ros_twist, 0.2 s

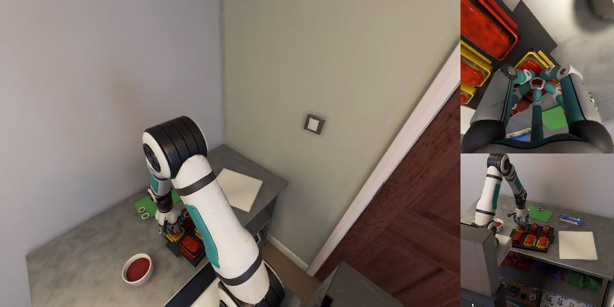R 513 -15 70, 0 0 -100, 100 -3 0, 24, tips 0 -21 145, 21 -7 145, 12 16 145, -12 16 145, -20 -6 145. Base. Camera 3 125 866, 55 -56 -62, -71 -70 0

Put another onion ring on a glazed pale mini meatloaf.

twist: {linear: {x: -0.001, y: 0.000, z: -0.004}, angular: {x: 0.00, y: 0.00, z: 0.00}}
gripper: {position: 0.030}
thumb: {thumb_x: 0.000, thumb_y: -0.026, thumb_z: 0.008}
index: {index_x: 0.022, index_y: -0.008, index_z: 0.008}
middle: {middle_x: 0.016, middle_y: 0.026, middle_z: 0.003}
ring: {ring_x: -0.018, ring_y: 0.021, ring_z: 0.008}
little: {little_x: -0.028, little_y: -0.010, little_z: 0.007}
cmd_vel: {linear: {x: 0.000, y: 0.000}, angular: {z: 0.00}}
